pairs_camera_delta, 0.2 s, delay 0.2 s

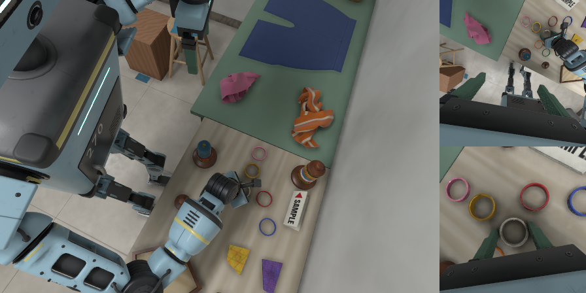R 84 158 830, 37 19 91, 38 86 -34, 63. L -47 -220 506, -4 39 92, -18 91 -39, 110. Base. Camera 1641, 4 -39 -92

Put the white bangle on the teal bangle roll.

R: position x=+0 y=-3 z=-7 grip=-14 | L: position x=+0 y=+0 z=+0 | base forward=+0 left=+0 turn_left=+0.0
